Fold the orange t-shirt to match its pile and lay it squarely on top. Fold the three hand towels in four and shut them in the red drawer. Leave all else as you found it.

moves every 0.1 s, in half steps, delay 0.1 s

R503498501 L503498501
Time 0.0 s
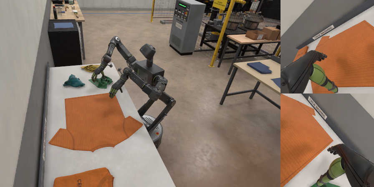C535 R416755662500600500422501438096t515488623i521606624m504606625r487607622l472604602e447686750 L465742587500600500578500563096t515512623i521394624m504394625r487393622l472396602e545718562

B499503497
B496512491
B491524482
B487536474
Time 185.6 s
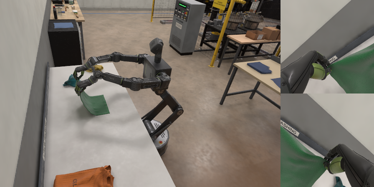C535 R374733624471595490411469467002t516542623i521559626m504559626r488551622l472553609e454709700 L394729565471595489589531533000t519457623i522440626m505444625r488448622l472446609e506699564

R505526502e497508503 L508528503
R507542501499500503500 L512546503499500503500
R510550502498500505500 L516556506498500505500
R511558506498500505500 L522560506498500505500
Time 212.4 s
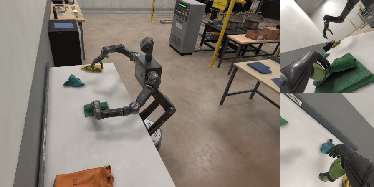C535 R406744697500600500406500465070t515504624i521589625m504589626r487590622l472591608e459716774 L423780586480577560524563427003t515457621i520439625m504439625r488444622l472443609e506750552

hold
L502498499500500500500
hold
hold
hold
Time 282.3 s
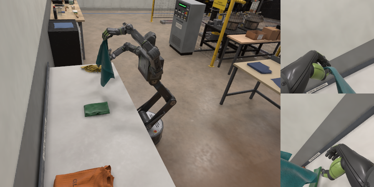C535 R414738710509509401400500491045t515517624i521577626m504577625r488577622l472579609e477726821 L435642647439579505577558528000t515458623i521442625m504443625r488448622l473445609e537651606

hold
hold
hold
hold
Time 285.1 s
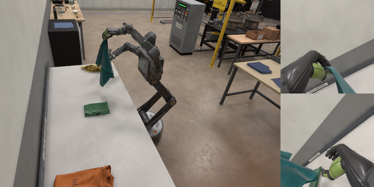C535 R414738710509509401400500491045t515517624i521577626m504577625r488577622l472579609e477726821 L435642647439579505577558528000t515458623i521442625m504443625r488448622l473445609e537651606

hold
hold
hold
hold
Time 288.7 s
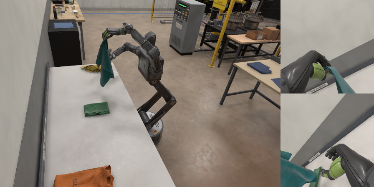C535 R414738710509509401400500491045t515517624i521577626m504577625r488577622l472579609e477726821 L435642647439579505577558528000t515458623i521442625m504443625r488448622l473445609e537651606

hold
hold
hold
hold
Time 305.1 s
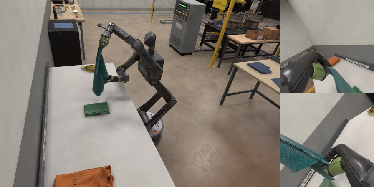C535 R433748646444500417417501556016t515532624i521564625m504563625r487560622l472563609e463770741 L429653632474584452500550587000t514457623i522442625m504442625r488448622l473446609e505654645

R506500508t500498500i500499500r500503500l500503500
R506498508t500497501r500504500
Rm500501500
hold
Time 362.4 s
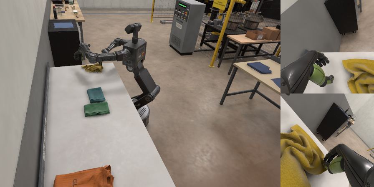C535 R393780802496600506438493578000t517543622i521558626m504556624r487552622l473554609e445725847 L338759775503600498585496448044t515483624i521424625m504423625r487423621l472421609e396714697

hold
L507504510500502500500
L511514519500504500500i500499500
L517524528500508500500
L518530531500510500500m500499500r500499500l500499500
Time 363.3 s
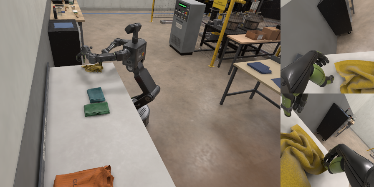C535 R393781802496600506438493578000t517543622i521558626m504556624r487552622l473554609e445725847 L342770784503600497580495440045t515483624i521423625m504423625r487422621l472420609e395718702

L511540519499510498500
L507538516500510500500
L506544515500506500500
L507546512
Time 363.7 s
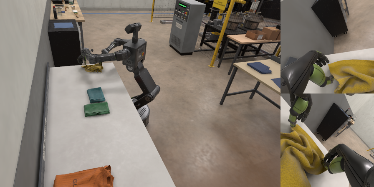C535 R393781802496600506438493578000t517543622i521558626m504556624r487552622l473554609e445725847 L344779788504600496575495434046t515484624i521422625m504423625r487422621l472420609e394721706

L506546508
L504544505
L503536501
L503526501
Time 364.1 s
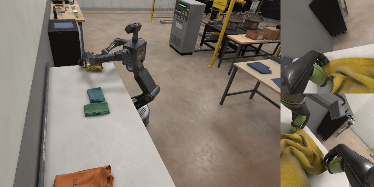C535 R393781802496600506438493578000t517543622i521558626m504556624r487552622l473554609e445725847 L344790790504600496575495434046t515484624i521422625m504423625r487422621l472420609e394726708

L503514501
Lt500500501
Lm500498501
hold
Li499498500
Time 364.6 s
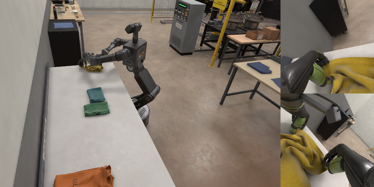C535 R393780802496600506438493578000t517543622i521558626m504556624r487552622l473554609e445725847 L344791790503600497575496434046t515484625i521424625m504424625r487422621l472420609e394728708

Lt500498500i500500501m500500501r500502500l500501500
Lt500495499i500501500r500506500l500506500
Lt501490499i500504500m500501500
L505510498t501483497i500508499m500504499r500505500l500505500
L507510495t502479495i500512498m500506499l500503500
Lt501482495i500511498m500507499r500503500l500504500
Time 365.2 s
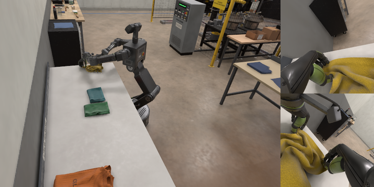C535 R393781802496600506438493578000t517543622i521558626m504556624r487552622l473554609e445725847 L344791790503600497575496434038t515479624i521426625m504425625r487428621l472425609e394728708

Lt501488497i500509499m500506500r500504500l500505500
L507508497t500494499m500504500r500505500l500505500
L507506497t500497500m500504500r500505500l500504500
L509508496499500498500i500504499r500505500l501504500
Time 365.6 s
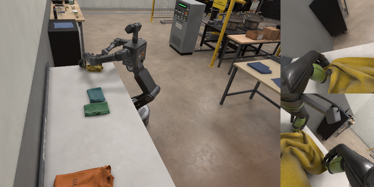C535 R393781802496600506438493578000t517543622i521558626m504556624r487552622l473554609e445725847 L344791790503600497575496434012t517461620i521437624m504433624r487433621l472431609e394728708

Lt500498500m500503500l501504500
L507506495t500495499i500506499m500503500r500503500
L507506495t500494498m500503500
L507508495498500501500t500490497i499508499m500504500r500502500l500501500
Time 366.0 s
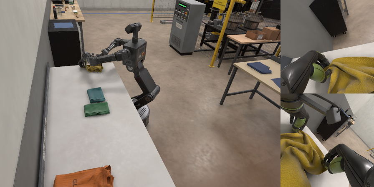C535 R393781802496600506438493578000t517543622i521558626m504556624r487552622l473554609e445725847 L344791790503600498575496434010t517461621i521438624m504435624r487437621l473436609e394728707

Lt501489496i499509498m500505499r500502500l500502500
L507508495t501488496r500502500
L507508495t501488496i500509497m501505499r500503500l500502500
L507508495i500509497
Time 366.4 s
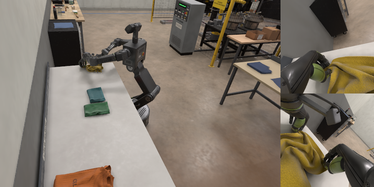C535 R393780802496600506438493578000t517543622i521558626m504556624r487552622l473554609e445725847 L345791789502600498575497434008t517461621i521439624m504437624r487439622l473438609e395728707

Lt501487495i500510497m500505499l500502500
L507508495499500498500m500505499r500502500
hold
L507508495i499510497
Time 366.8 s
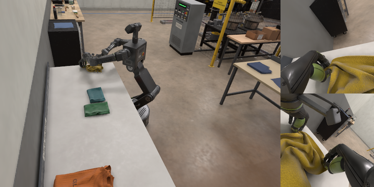C535 R393781802496600506438493578000t517543622i521558626m504556624r487552622l473554609e445725847 L345791789502600498575497434007t517460622i521439624m504438624r487441622l473440609e395728706

Lt500486495m500505499l500501500
L507508497i499511497
Lr500502500
Lt501485494i500512496m501506498l500501500
Lr501503499
Ll500501500
hold
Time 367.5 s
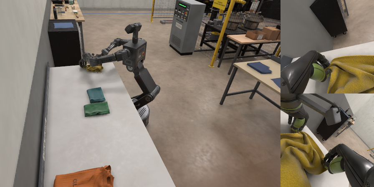C535 R393781802496600506438493578000t517543622i521558626m504556624r487552622l473554609e445725847 L345791789502600498575497434006t517460622i521440625m504439625r488444622l473442609e395728706

Lr500501500
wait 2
L505502498498502501500
L507494497501502502500
L505484498501504502500
L504474498503506503500e500484489
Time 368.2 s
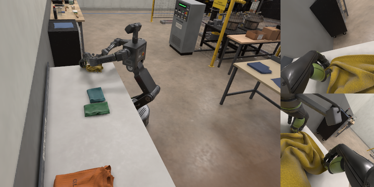C535 R393781802496600506438493578000t517543622i521558626m504556624r487552622l473554609e445725847 L345790789501600499574498433006t517461622i521440625m504440625r488444622l473442609e395728705

L502466499504508505500l500501500
L501464497505510507500t500485494i499512496m500504499r500501500
L498464496507512506500
L497470493506510504500
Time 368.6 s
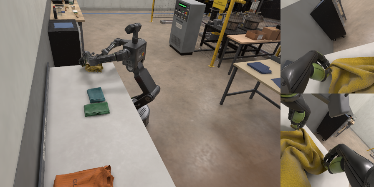C535 R393780802496600506438493578000t517543622i521558626m504556624r487552622l473554609e445725847 L345784788498600502569503428003t517459622i521440625m504442624r488445622l473443609e395725702

L496474495503508503500t500485494i499513496r500501500l500501500
L497480499503506503500m500504498
L500488500t500485494
L502496499501502502500i500514495m500505498r500501500l500501500
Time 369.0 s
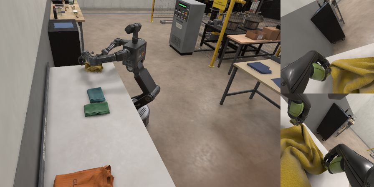C535 R393781802496600506438493578000t517543622i521558626m504556624r487552622l473554609e445725847 L344780787496600505565507425002t517458622i520440626m504443624r488446622l473444609e396723699

Lt501485494
hold
Lt501484493
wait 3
R504480500 L504480500502500499500
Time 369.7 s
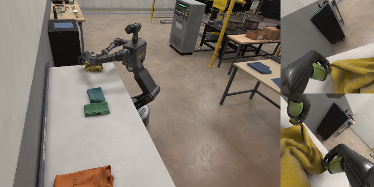C535 R393781802496600506438493578000t517543622i521558626m504556624r487552622l473554609e445725847 L344780787495600505565507424001t517458622i521440626m504444624r488447622l473445609e396723699

R506460499503500501500 L505462498504500500500
R508440499507502501500 L507440495505500502500
R510428498509502500500 L508428494507502501500
R510420498509502500500e494444492 L508422492509502500500
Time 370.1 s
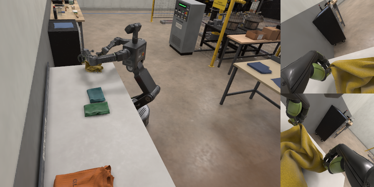C535 R394771801495599509439490578000t517543622i521558626m504556624r487552622l473554609e445721847 L344771787495599509564510424001t517458622i521440626m504444624r488447622l473445609e397721697

R511418500507500501500e496426491 L509422492509502500500
R510418502508500503500e500422489 L509420492510502502500
R509420505510500502500e505416487 L509420492510500502500
R512424503511498504500e511414486 L515428489508496503500
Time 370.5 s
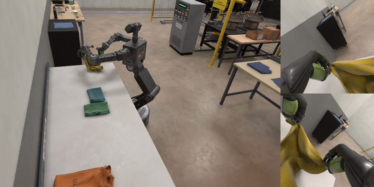C535 R395755802494599515439484578000t517543622i521558626m504556624r487552622l473554609e444707845 L345754785494599516563516424001t517458622i521440626m504444624r488447622l473445609e399715692

R511414506510494507500e515418495 L512416488510494507500
R513420510510492507500e519434503 L516420486510494509500
R510422513510492507500e525428502 L516422486510492509500
R510422513510494507500e527434501 L519424487510492507500
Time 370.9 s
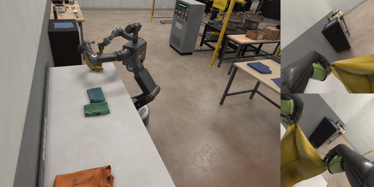C535 R397739803489597522437476574000t517543622i522558626m504556624r487552622l473554609e447690845 L348739782489597522565524428001t517458622i521440626m504444624r488447622l473445609e401712687

R510420513508494509500e531434502 L518420486510494507500
R512422512510492509500e537432499 L519420483508494508500
R511422515510492509500e536442502 L519420483508492509500
R509422516510492509500e531456506 L520420485510492509500
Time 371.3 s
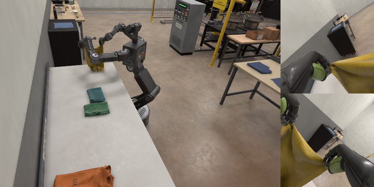C535 R398721807481594529435466568000t517543622i522558626m504556624r487552622l473554609e454675845 L351721779481594528568533434001t517458622i521440626m504444624r488447622l473445609e404708683

R508422514510494507500e536452502 L520422485510492507500
R506422515508494509500e547438492 L520422485510494507500
R506422513508492509500e555436491 L520422485508492509500
R506422513507490510500e550450500 L520422487507490510500
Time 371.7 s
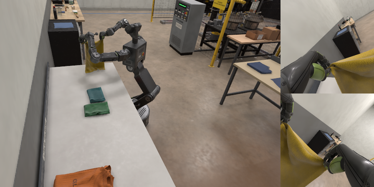C535 R399704810473590534434457562000t517543622i522558626m504556624r487552622l473554609e463663846 L354704776474591534569542441001t517458622i521440626m504444624r488447622l473445609e406704681

R504420514505488511500 L521422489505490511500
R503422516505486511500 L520422491503490512500
R501424517505488511500 L521422493503490512500
R501422517506488513500 L522420490503490512500e502472505
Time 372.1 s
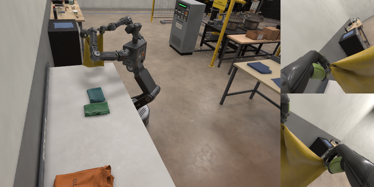C535 R398687813464587534432450554000t517544622i522558626m504556624r487552622l473554609e473655848 L358687773464587534569550448001t517458622i521440626m504444624r488447622l473445609e407700681

R500422515506488513500 L523422488506488513500i499515495e505468507
R500422515505488511500 L524422490506488513500e502470510
R499422518505488511500 L525422491503488512500t501485494r500501500e502466514
R497422519506486513500 L523422492503490512500l500501500
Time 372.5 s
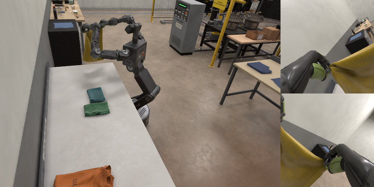C535 R397673815455583534432444547000t517544622i522557626m504556624r487552622l473554609e479652852 L361673771455582534569557455001t517458622i521440626m504444624r488447622l473445609e407693683

R495426519506488513500 L523426492503490512500
R498438516502490510500 L522438495502490510500m500505498
R500456509501492506500 L515454495503492507500t501484493
R501476506502496504500 L509474496i499516494
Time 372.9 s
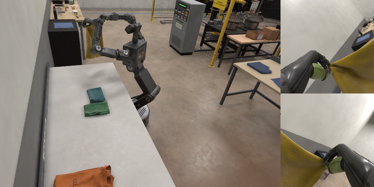C535 R395656819445577532433437539000t517544622i522557626m504556624r487552622l473554609e483651855 L366656769445578531567563461001t517457622i521440626m504444624r488448622l472446609e407686687

hold
hold
Lr500501500
hold
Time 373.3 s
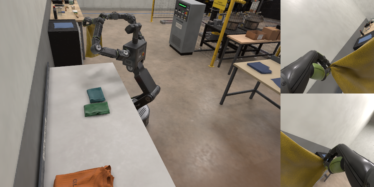C535 R395655819444577532433436538000t517544622i522557626m504556624r487552622l473554609e484651856 L366655768444577532567564462000t517457622i522440626m504444624r488448622l472446609e408684688

hold
R505496502 L505498502
R507496501 L506498504
hold
